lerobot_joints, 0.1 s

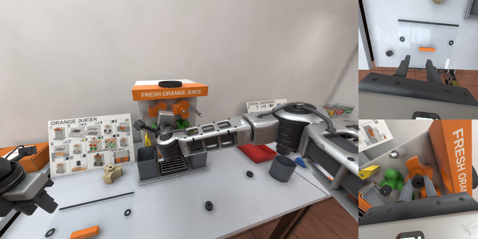R joints 97 15 -106 101 1 -75 -154, 591 24 347, 99 16 0, 3 -18 98, 29. L joints 102 85 -100 127 86 -84 -138, 350 340 195, 15 0 -99, 0 -100 0, 42. Torso joints 395. Base. Camera 127 -10 542, 90 -8 -42, -9 -100 0
{"right_j1.pos": 97.3, "right_j2.pos": 15.3, "right_j3.pos": -106.2, "right_j4.pos": 100.8, "right_j5.pos": 0.9, "right_j6.pos": -75.1, "right_j7.pos": -153.7, "right_grip.pos": 26, "left_j1.pos": 101.8, "left_j2.pos": 85.4, "left_j3.pos": -100.0, "left_j4.pos": 126.9, "left_j5.pos": 86.3, "left_j6.pos": -84.3, "left_j7.pos": -138.2, "left_grip.pos": 38, "t1.pos": 395.4, "forward.pos": 0.0, "left.pos": 0.0, "turn_left.pos": 0.0}

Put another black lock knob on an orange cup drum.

{"right_j1.pos": 94.9, "right_j2.pos": 14.8, "right_j3.pos": -103.8, "right_j4.pos": 96.6, "right_j5.pos": -0.3, "right_j6.pos": -71.9, "right_j7.pos": -149.1, "right_grip.pos": 0, "left_j1.pos": 101.5, "left_j2.pos": 84.8, "left_j3.pos": -100.3, "left_j4.pos": 125.9, "left_j5.pos": 86.4, "left_j6.pos": -84.0, "left_j7.pos": -138.7, "left_grip.pos": 38, "t1.pos": 395.3, "forward.pos": 0.2, "left.pos": 0.1, "turn_left.pos": 0.0}
